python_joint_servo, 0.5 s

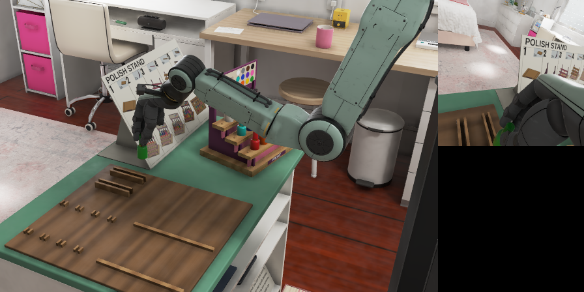R joints 29 11 97 -16 -70 48, 595 -314 163, 27 7 -96, 32 -95 2, 6, tips 19 43 148, 31 66 150, 9 68 150, -13 51 68. Torso joints 706. Base. Camera 480 900 803, -6 -87 -48, -100 6 2
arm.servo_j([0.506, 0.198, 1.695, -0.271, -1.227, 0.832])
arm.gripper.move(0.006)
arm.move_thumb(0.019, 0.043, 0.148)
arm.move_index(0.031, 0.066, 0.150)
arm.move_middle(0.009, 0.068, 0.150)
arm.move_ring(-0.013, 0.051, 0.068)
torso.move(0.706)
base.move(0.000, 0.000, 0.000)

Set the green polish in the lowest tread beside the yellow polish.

arm.servo_j([0.699, 0.098, 1.927, -0.244, -1.342, 0.729])
arm.gripper.move(0.000)
arm.move_thumb(0.020, 0.053, 0.145)
arm.move_index(0.030, 0.060, 0.148)
arm.move_middle(0.008, 0.062, 0.147)
base.move(0.000, 0.000, -0.001)
